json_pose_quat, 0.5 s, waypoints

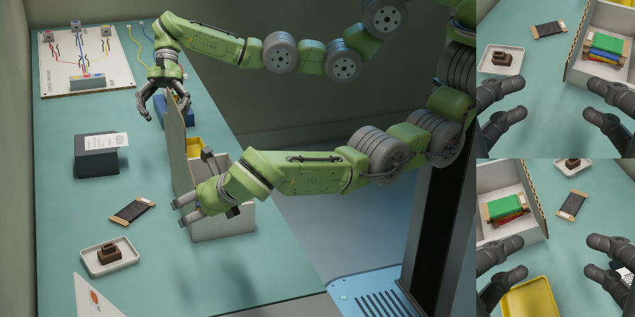R 687 -205 166, 25 68 -69, 94 -35 0, 61, tips 18 -39 139, 18 39 140, -18 39 140, -18 -39 140. L 689 212 169, 25 -69 -68, -94 -34 0, 61, tips 18 39 139, 18 -38 139, -18 -39 140, -18 38 139. Base. Camera 901 1200 891, -24 -82 -52, -96 29 0
{"right": {"position": [0.687, -0.205, 0.166], "rotation": [0.226, -0.754, -0.524, -0.325], "gripper": 0.061, "thumb": [0.018, -0.039, 0.139], "index": [0.018, 0.039, 0.140], "middle": [-0.018, 0.039, 0.140], "ring": [-0.018, -0.039, 0.140]}, "left": {"position": [0.689, 0.212, 0.169], "rotation": [0.229, 0.750, -0.528, 0.327], "gripper": 0.061, "thumb": [0.018, 0.039, 0.139], "index": [0.018, -0.038, 0.139], "middle": [-0.018, -0.039, 0.140], "ring": [-0.018, 0.038, 0.139]}, "base": [0.000, 0.000, 0.000]}

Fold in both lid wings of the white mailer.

{"right": {"position": [0.687, -0.196, 0.163], "rotation": [0.230, -0.750, -0.527, -0.327], "gripper": 0.051, "thumb": [0.018, -0.034, 0.132], "index": [0.018, 0.034, 0.133], "middle": [-0.018, 0.034, 0.133], "ring": [-0.018, -0.033, 0.132]}, "left": {"position": [0.688, 0.204, 0.165], "rotation": [0.230, 0.748, -0.531, 0.326], "gripper": 0.050, "thumb": [0.018, 0.034, 0.132], "index": [0.018, -0.033, 0.132], "middle": [-0.018, -0.034, 0.133], "ring": [-0.018, 0.033, 0.132]}}
